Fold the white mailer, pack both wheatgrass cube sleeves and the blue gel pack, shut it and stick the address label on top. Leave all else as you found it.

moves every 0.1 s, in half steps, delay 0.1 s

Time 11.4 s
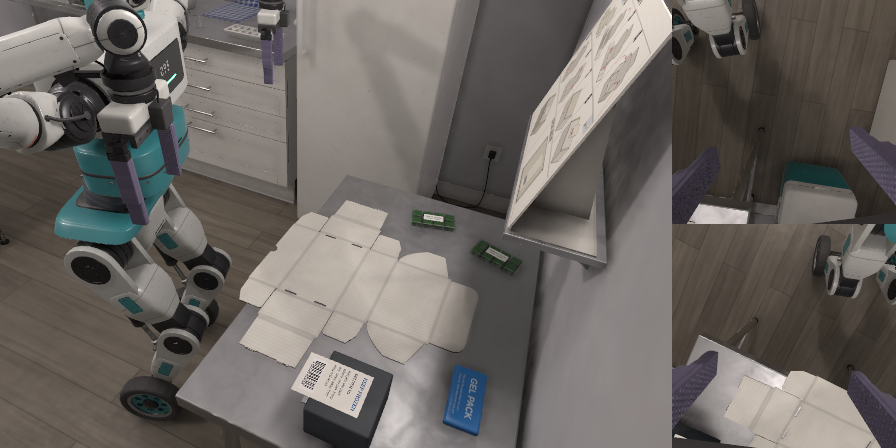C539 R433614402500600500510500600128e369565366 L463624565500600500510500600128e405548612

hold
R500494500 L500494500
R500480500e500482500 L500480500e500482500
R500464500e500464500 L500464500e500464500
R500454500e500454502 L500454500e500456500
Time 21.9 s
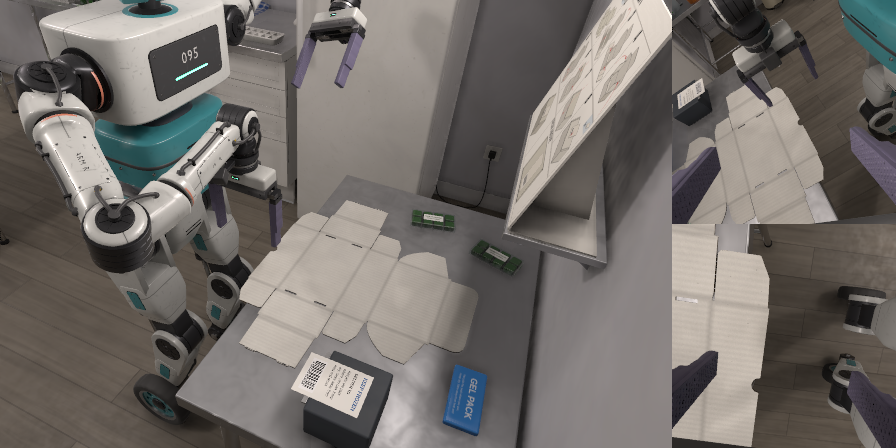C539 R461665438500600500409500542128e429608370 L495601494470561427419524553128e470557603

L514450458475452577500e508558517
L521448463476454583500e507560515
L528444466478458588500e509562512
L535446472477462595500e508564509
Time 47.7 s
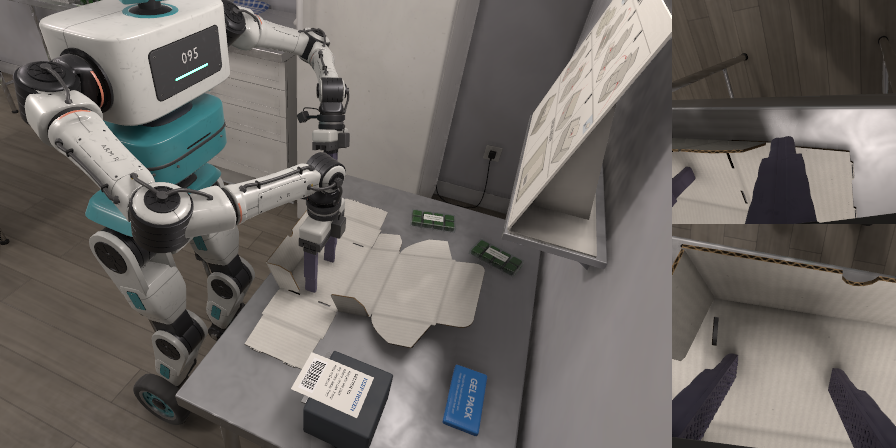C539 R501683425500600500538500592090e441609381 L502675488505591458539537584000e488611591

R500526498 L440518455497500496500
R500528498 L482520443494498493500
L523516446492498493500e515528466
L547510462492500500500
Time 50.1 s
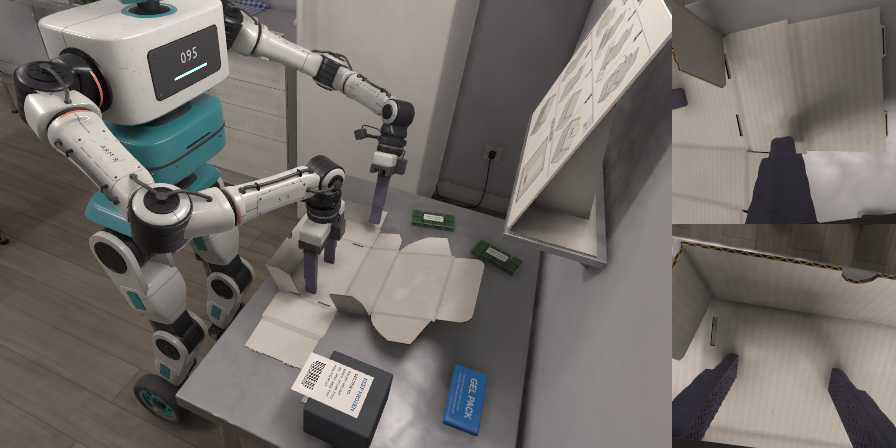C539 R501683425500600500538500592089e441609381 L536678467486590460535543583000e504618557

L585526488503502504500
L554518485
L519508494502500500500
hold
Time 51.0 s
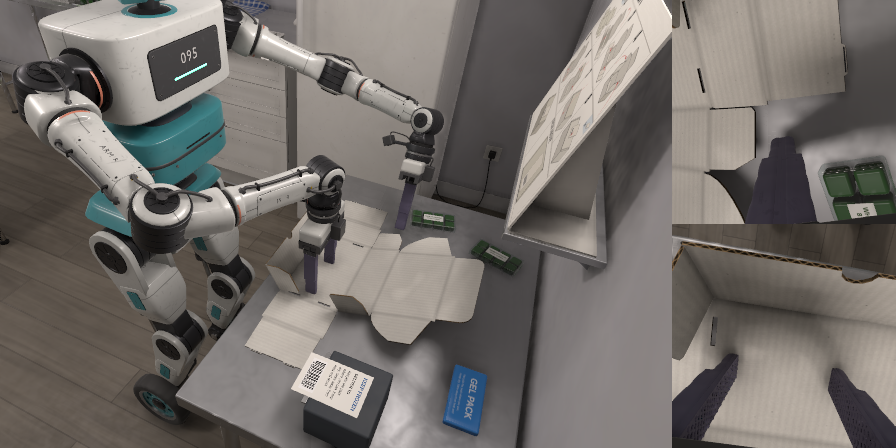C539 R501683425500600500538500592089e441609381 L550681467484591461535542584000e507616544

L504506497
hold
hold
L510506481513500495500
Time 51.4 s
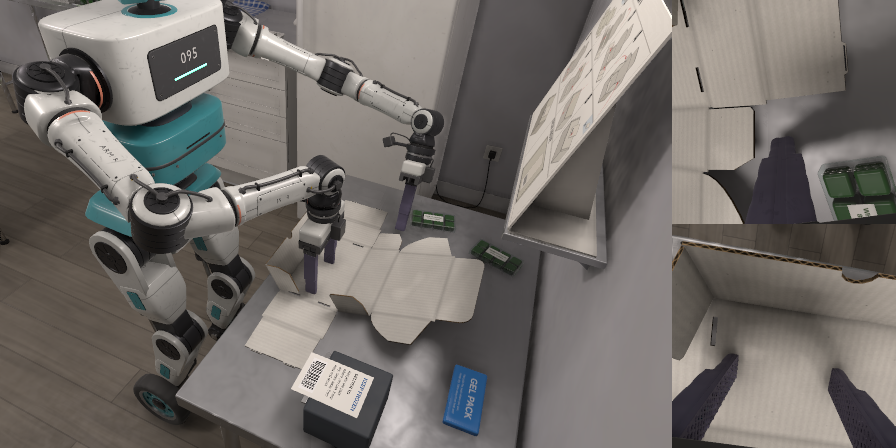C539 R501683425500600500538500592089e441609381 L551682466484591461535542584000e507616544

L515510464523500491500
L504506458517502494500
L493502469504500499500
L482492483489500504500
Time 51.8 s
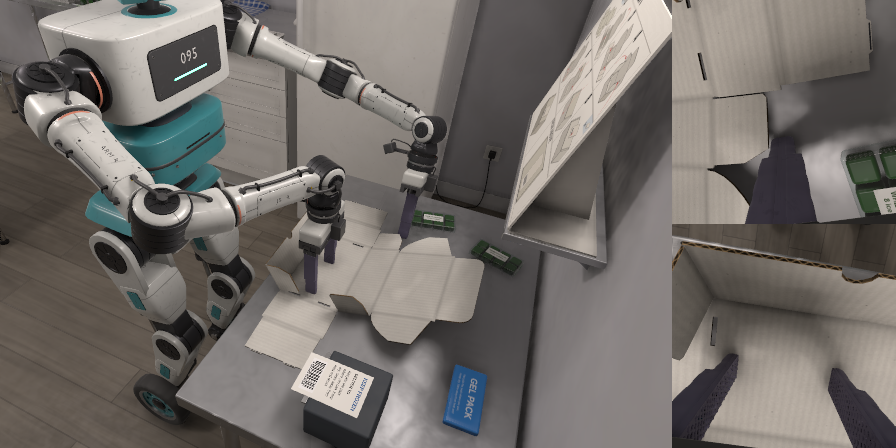C539 R501683425500600500538500592089e441609381 L551683460488595471537531587000e508614533

L471480490477500509500
L459470480482502510500
L449464464
L439468445
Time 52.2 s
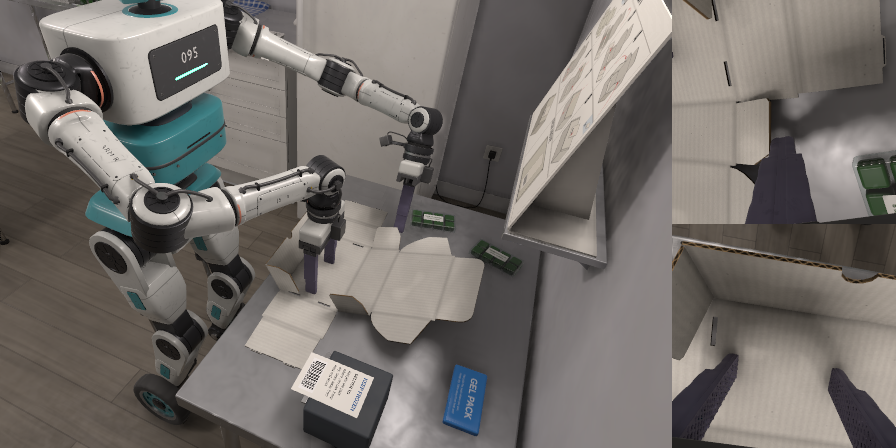C539 R501683425500600500538500592089e441609381 L545675457484591461536542583000e508615540

L445482444
L456500448e500502480
L465516450
L478526452
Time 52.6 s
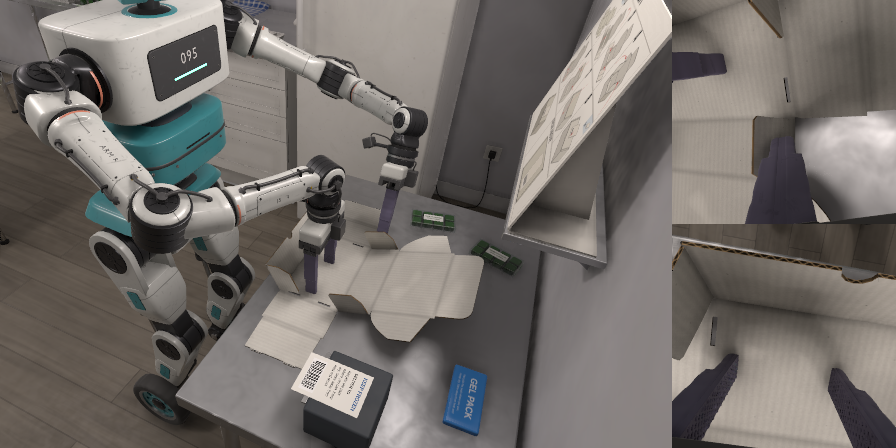C539 R501683425500600500538500592089e441609381 L534674446484591461536542583000e507616536

L488528453
L493520458500500500500
L495506468
L506476501503500504500
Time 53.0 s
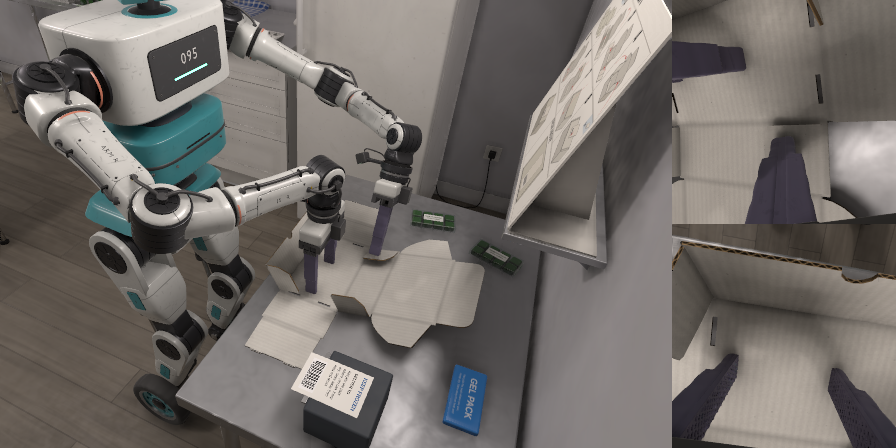C539 R501683425500600500538500592089e441609381 L531677437483591461536542583000e506617528

L522448536507500505540
L533434559515502505540
L535438562524504505540
L534458536526510505540
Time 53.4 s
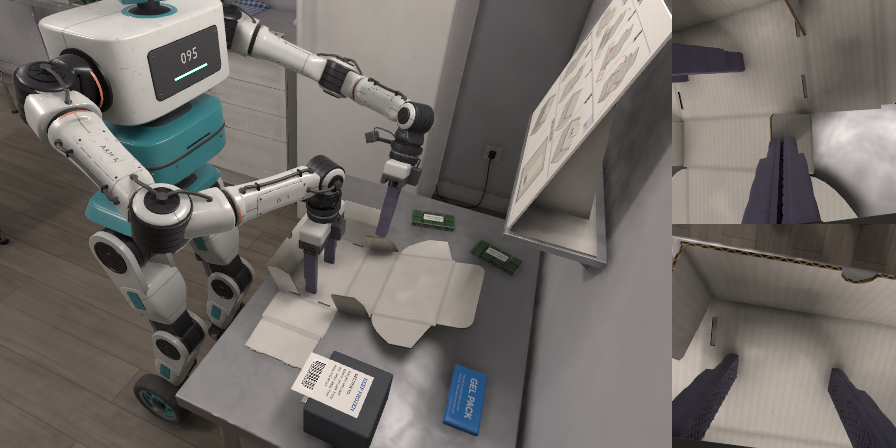C539 R501683425500600500538500592089e441609381 L537664448480594472536534587023e510609529

L532482508527516502521
L526498497527516501500
L511516496516510501500
L499536496
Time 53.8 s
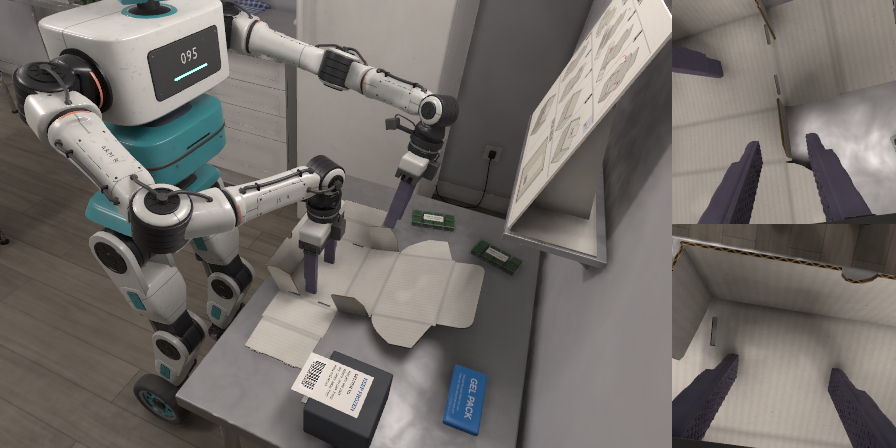C539 R501683425500600500538500592089e441609381 L541662449477597490544520587044e508599511

L493558495
L488566490
L488560490
L494546493
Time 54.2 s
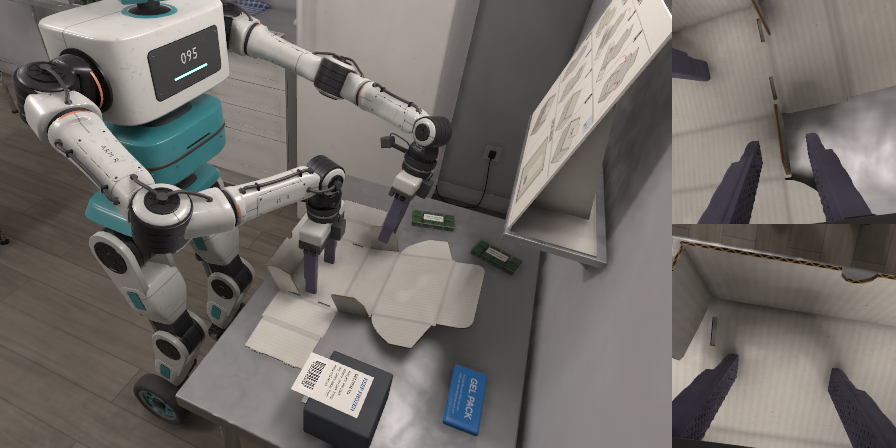C539 R501683425500600500538500592089e441609381 L539673448477597490544520587044e506604511

L500526498
hold
hold
hold
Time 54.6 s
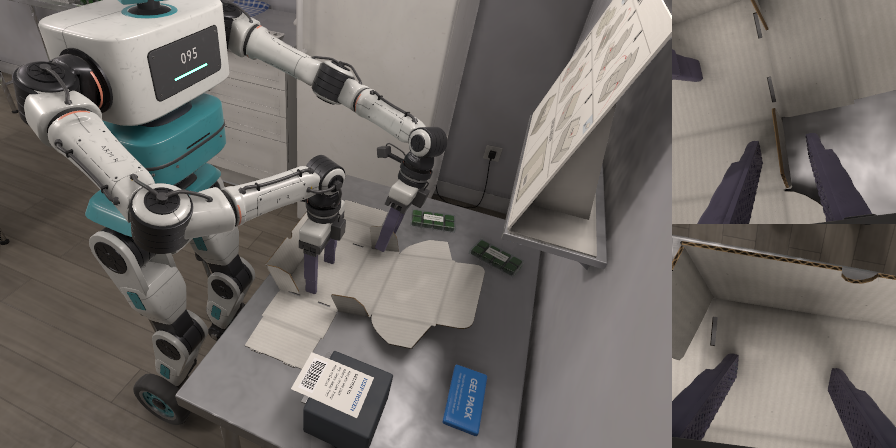C539 R501683425500600500538500592089e441609381 L538677447477597490544520587044e505607511

hold
L507506494504500507500
L507506496504500511460
L499504496504500507460
L502504500503500504460
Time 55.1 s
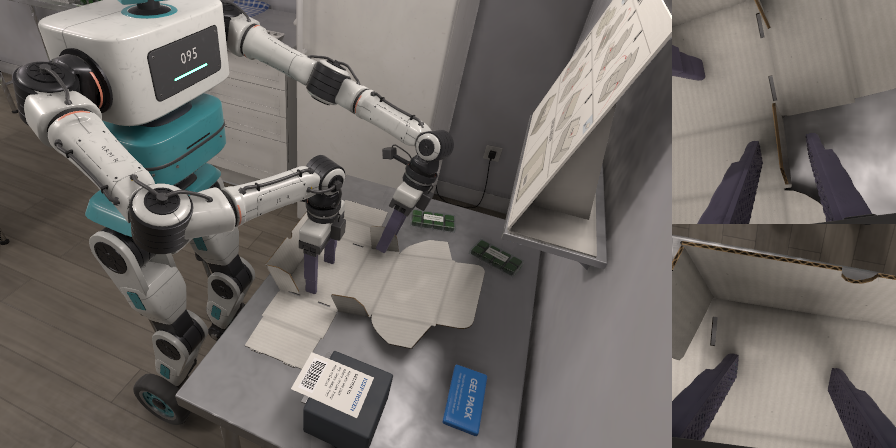C539 R501683425500600500538500592089e441609381 L538678447472596492543520588044e502603501

hold
L504502497500500500464
hold
hold
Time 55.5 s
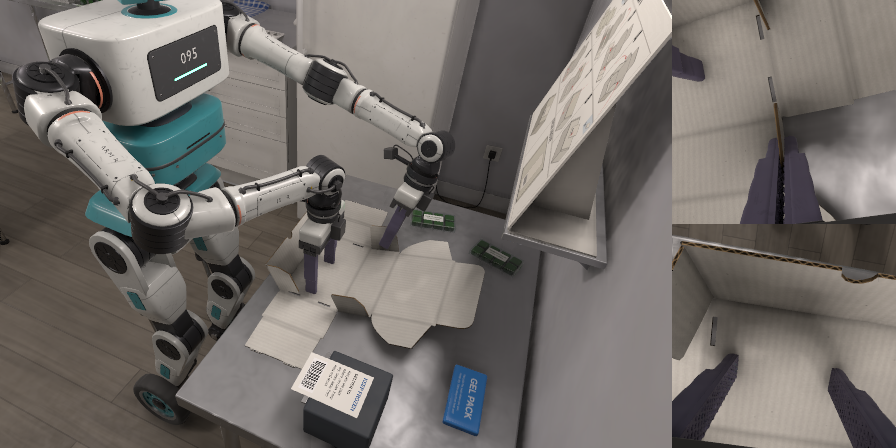C539 R501683425500600500538500592089e441609381 L539678447471595492543520588002e501602499

L504502497499500494500
L500500498496500489500
R500528498 L500500500493500487500e527526582
L498500500490500482500
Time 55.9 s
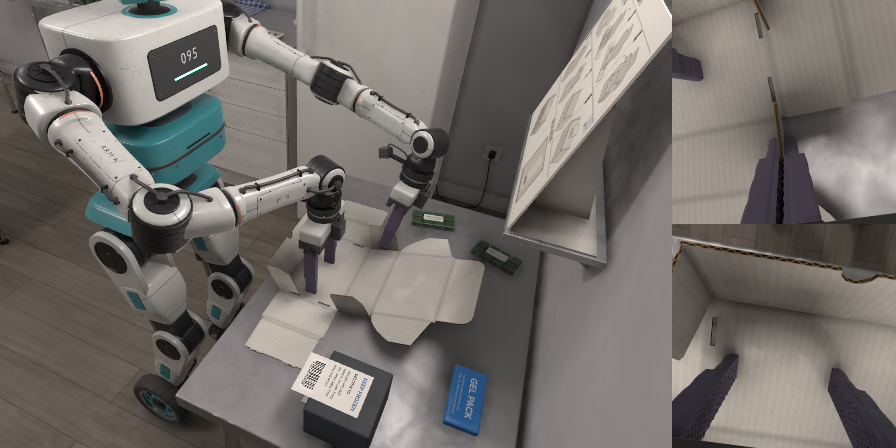C539 R501683425500600500539500592089e441609381 L538677447477597491544519588002e504606508

L496498501489500476500
L496498503488500472500
L495498503485500468500
L493498504484500461500
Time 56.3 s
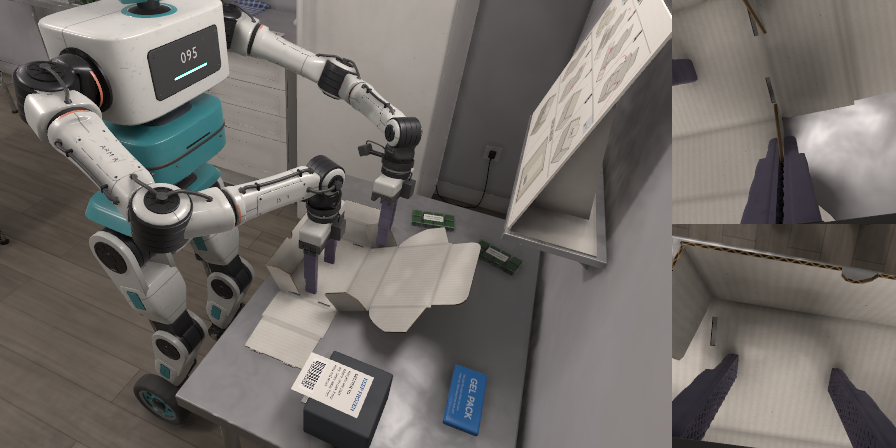C539 R501683425500600500539500592089e441609381 L537676448500598480548517586002e509612531

L489498506480502453500
L487500507479502447500e489520582
L486502509476500442500e482524571
R498508498500494500521 L484504510476500442500e478530560
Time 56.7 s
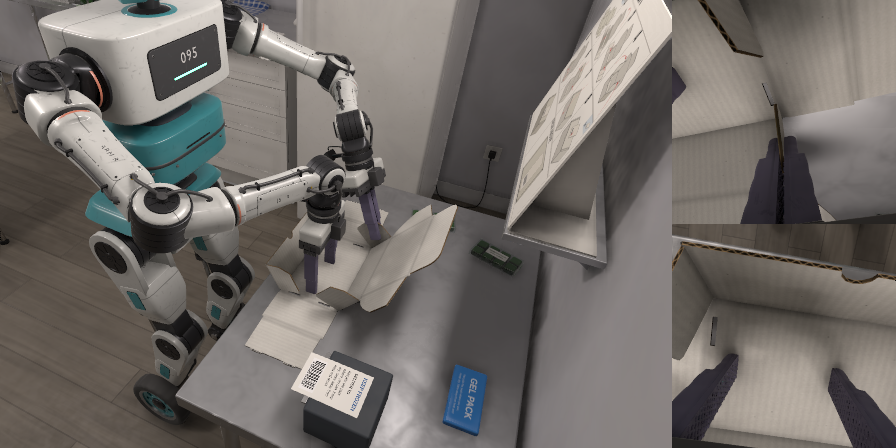C539 R502683425500600500539500592089e441609382 L533674449540584464554510584002e506617549

R495468497500482498500 L481508508478502443500e471542545
R491424498501462494500 L483510508481502451500
R489398496500440490500 L485510505486502462500
R480408490498422490524 L491508504491500475500
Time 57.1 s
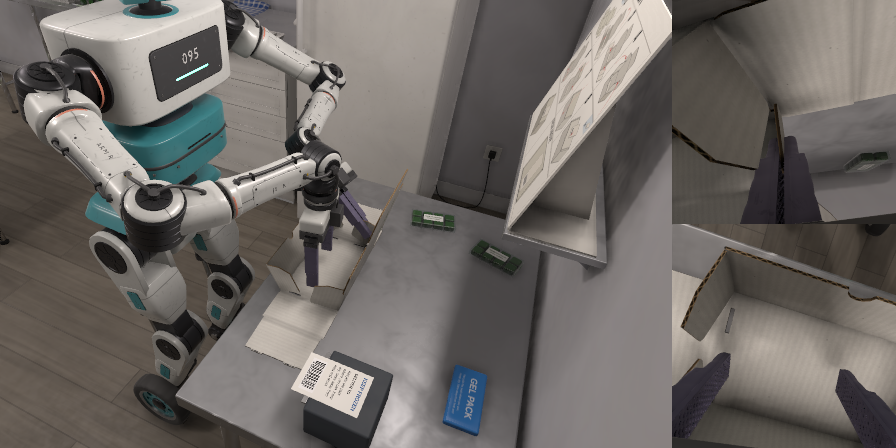C539 R500670425505600500512499599110e439603376 L529674451567556452557503582002e499626557

R473430479496414491500e466454456 L496508503496500489500
R464456467494412493500
R458478458491410496500 L500506500
R456502454485410499500
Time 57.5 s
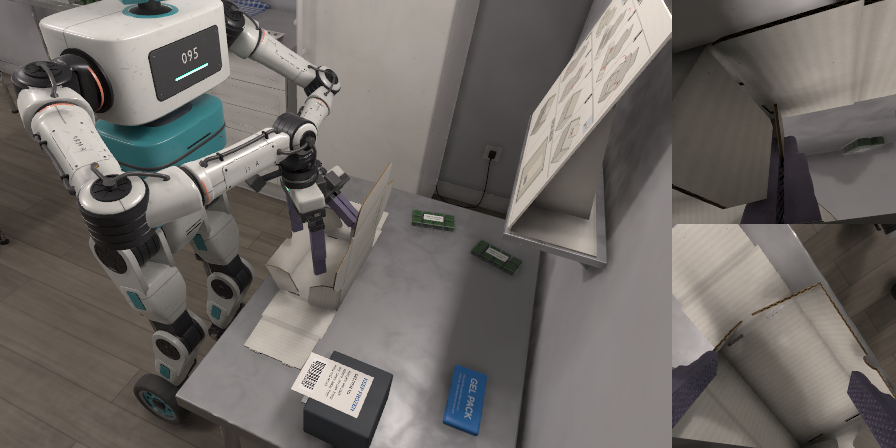C539 R492658418511599501447505585128e430595367 L529674451570551450557502582002e498628557

R456528456480412504500
R466536466483430506500
R482522483491464504500 L502506502
hold
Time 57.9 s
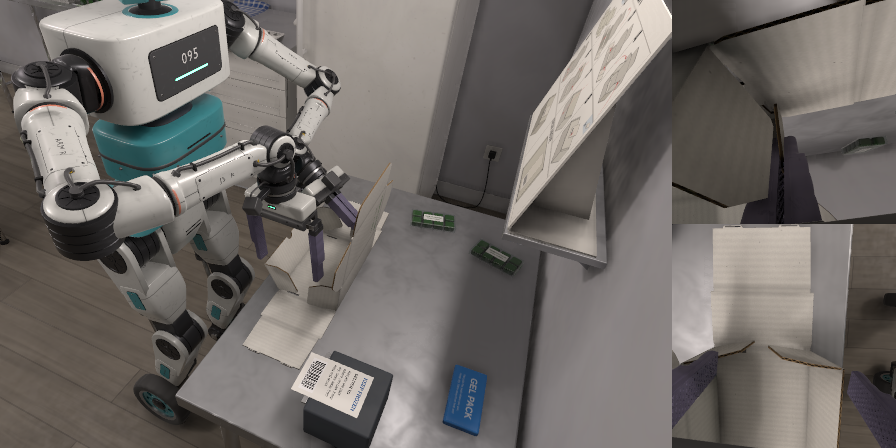C539 R485664411509599495413511548128e424596363 L529674451570552450557502582002e498628557

R500500500500500500500
hold
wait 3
R500500502
hold
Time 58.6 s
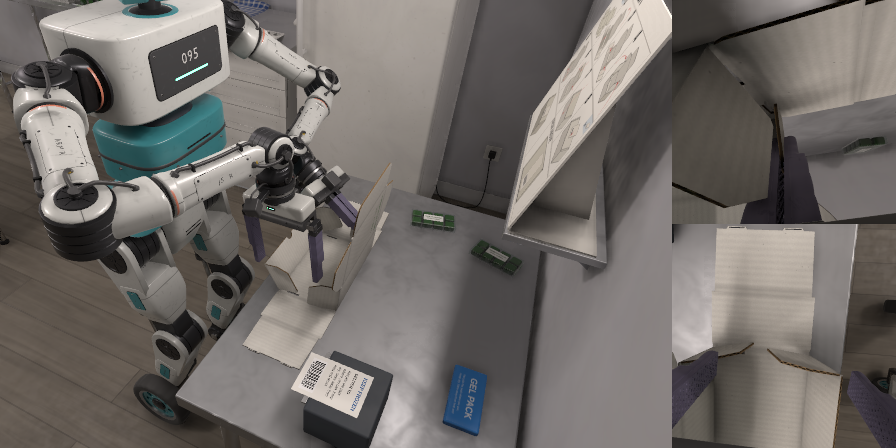C539 R485664411509599495413511548128e424595363 L529674451570552450557502582002e498628557

hold
hold
R500514500500502498500
R502528500
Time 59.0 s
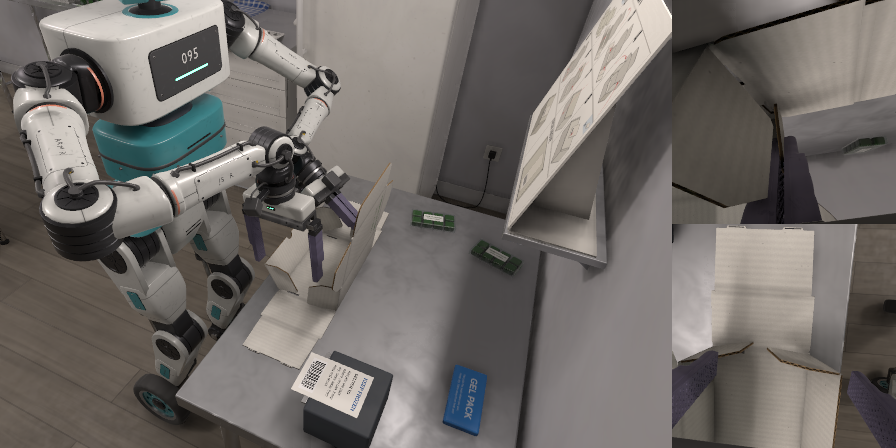C539 R485665411510599495413511549128e424596363 L529674451570552450558502582002e498628557

R505532497498502498500
R511526496e505504503
R511516496
R507514496500502500491
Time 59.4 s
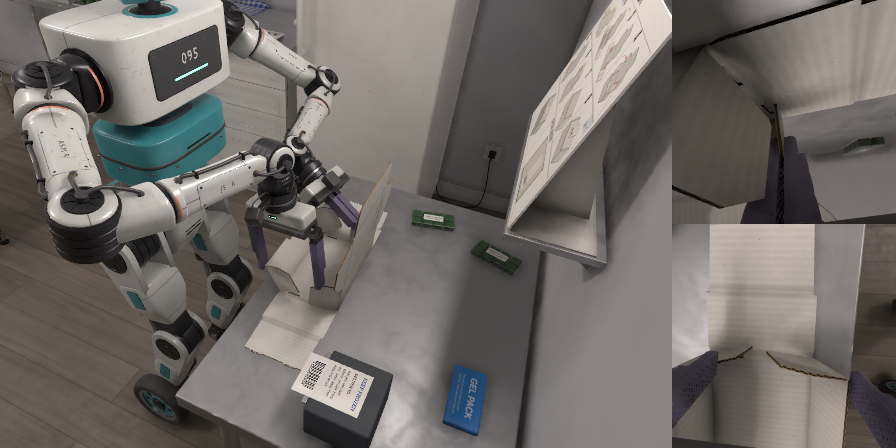C539 R487669411512599493414514549128e424597364 L529674451570552450557502582002e498628557

R509514494
R511512494500504502478 L502506500502500502540
R509512494500504502500 L502506500502500502540
R507512492500504502469 L502506502502500500540
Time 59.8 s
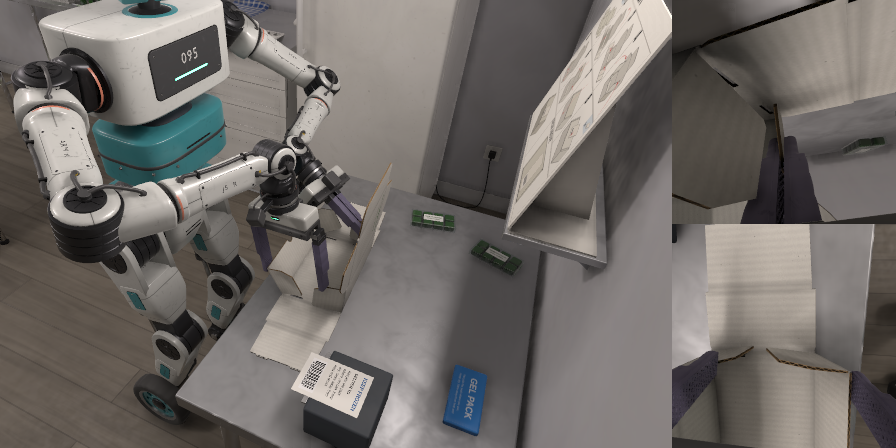C539 R489669410514599491416517551119e425597364 L529674451569552450557502582002e498628557

R503508495 L502506502502500500540
L502500500500500500525
hold
L500500502503498504500
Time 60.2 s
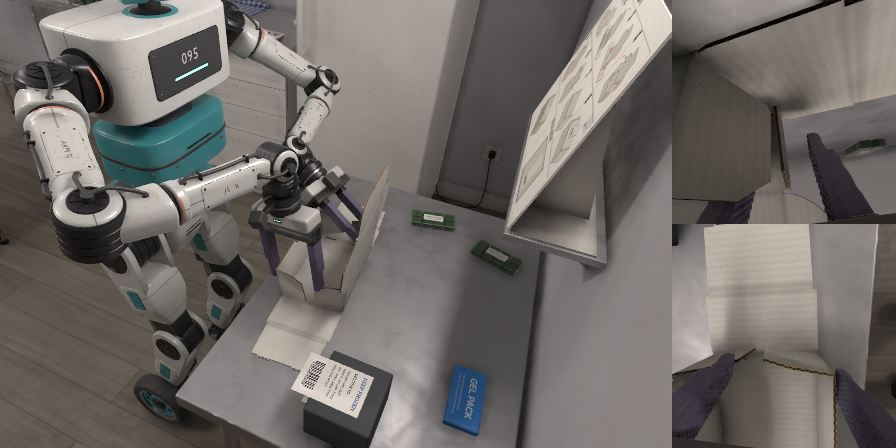C539 R489670409514599491416516552097e425598364 L529675451569552450558502582046e498628557

L493502508516492527500e506496480
L482502512529486551500
L470500514537486562500
L467498517538486566500
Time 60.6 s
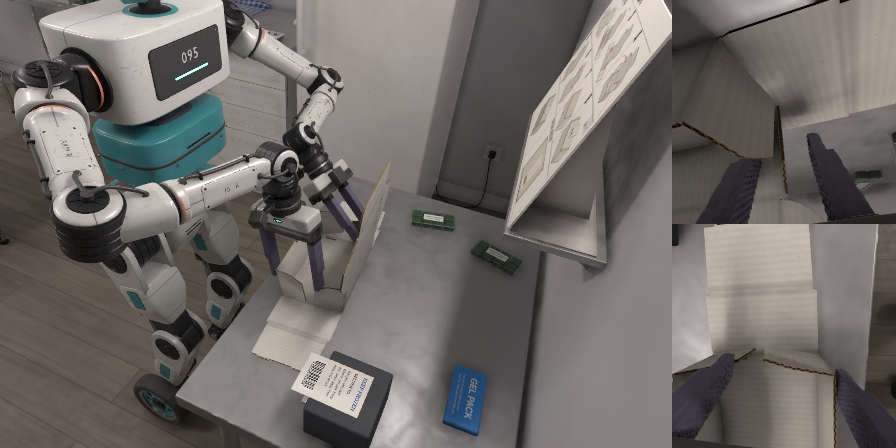C539 R489670409514599491416516552097e425598364 L525675454552579468550502587046e502625549

L464494516538486566500e532458428
L464496514535486560494e524462430
L477518507520490539500e507488456
L490544500507496515478
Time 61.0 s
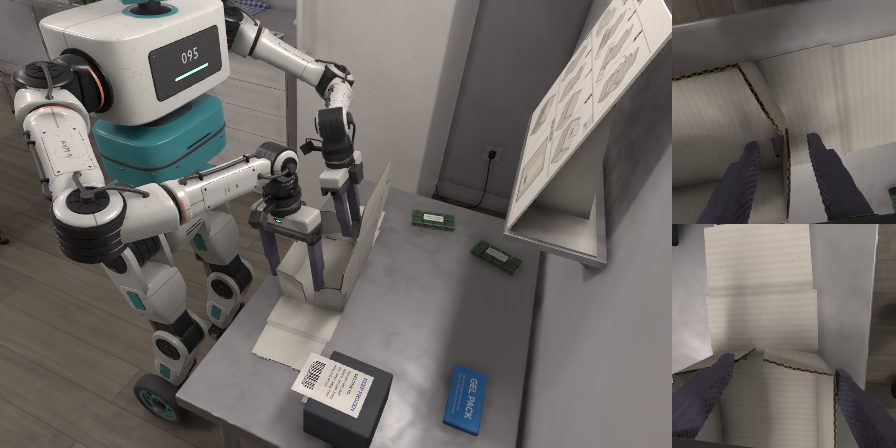C539 R489670409514599491416516552097e425598364 L519676456517598492541500591040e506618536

L495546497
L496530493
L497516495
hold
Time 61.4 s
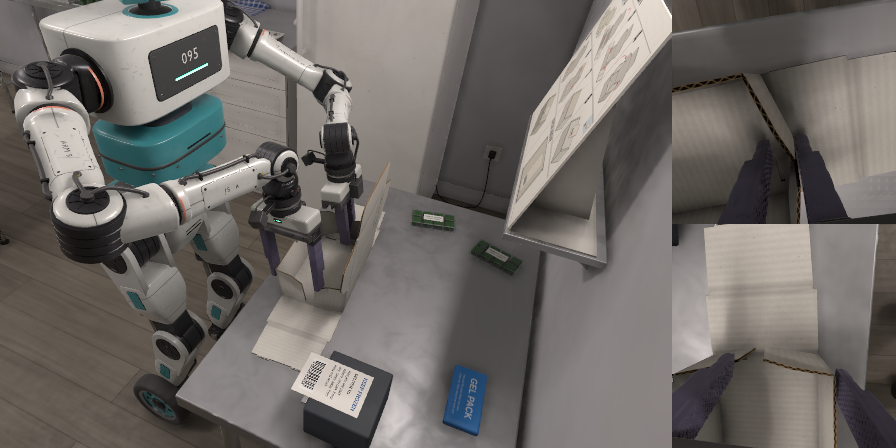C539 R489670409514599491416516552097e425598364 L518682455516599493540500591024e505621535

hold
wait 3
L500498500
hold
hold
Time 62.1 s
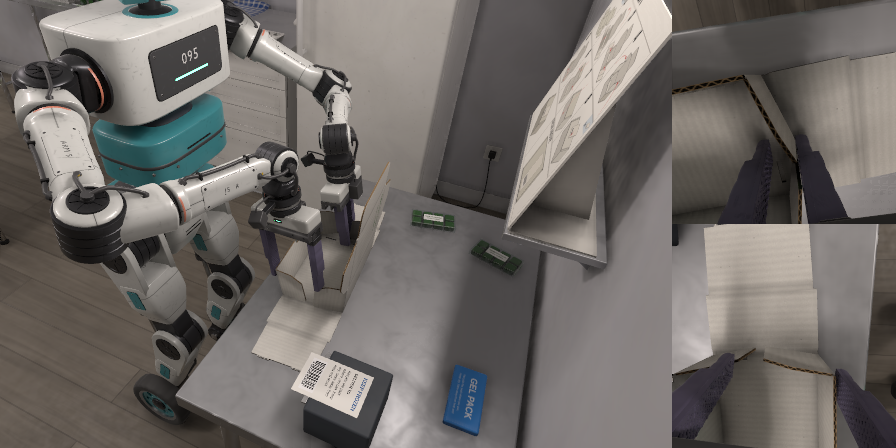C539 R489670409514599491416516552097e425598364 L518682455516598493540500592024e505621535

hold
L499500496500494500500
L499500494500488500476
L499500496500490500500
hold
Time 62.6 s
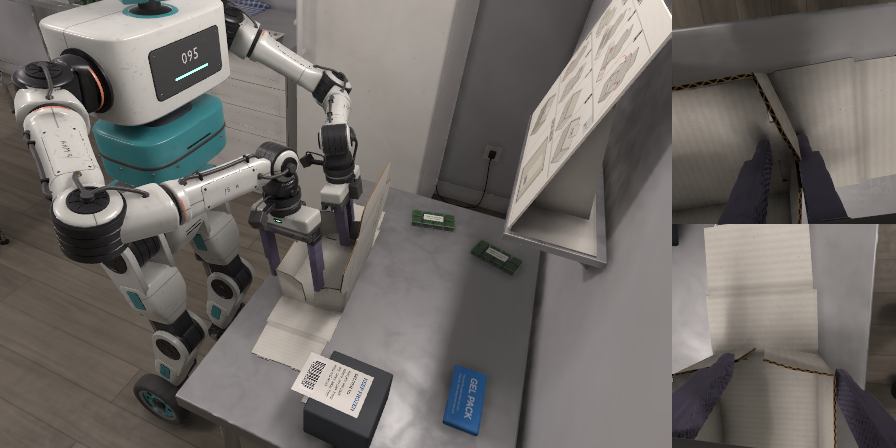C539 R489670409514599491416516552097e425598364 L517682455516598494535500594024e504622534

hold
hold
hold
R498506500
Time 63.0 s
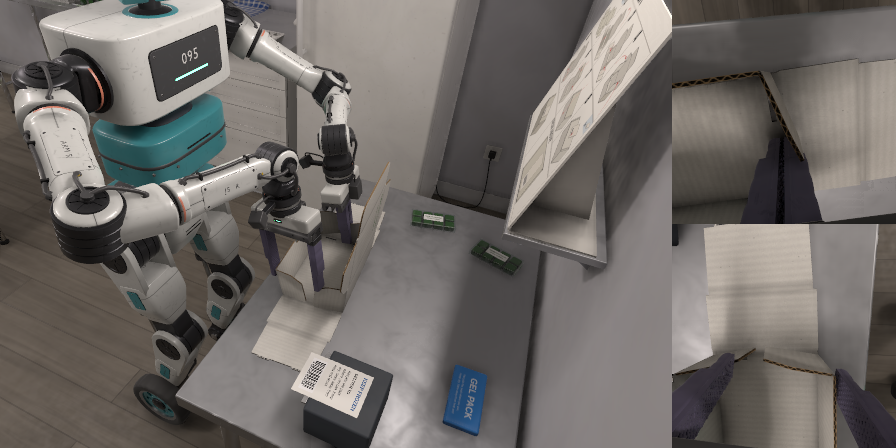C539 R489670409514599491416516552097e425598364 L517682455516598494535500594002e504622534

R493506504
R489504506502500502514
R489494504
R498480498500498502500
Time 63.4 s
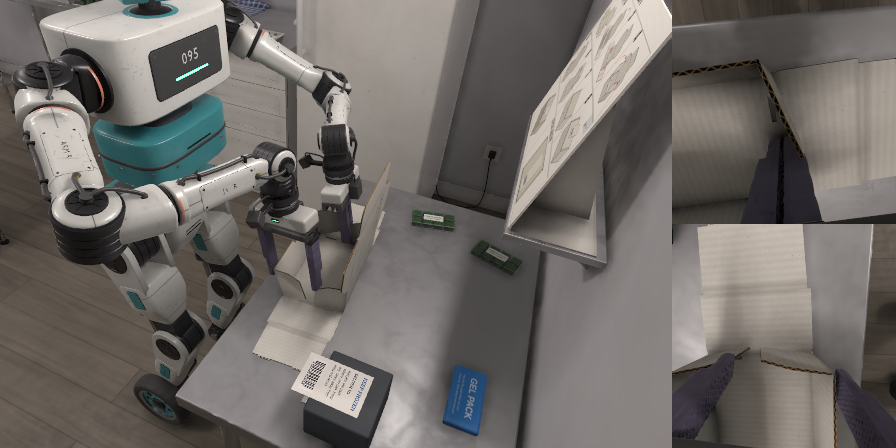C539 R488670410514599492416516552097e425598364 L517682455516598494535500594002e504622534

R506482491500490502500
R511494483500482502525
R509506486500486502500
R504512497503494504500
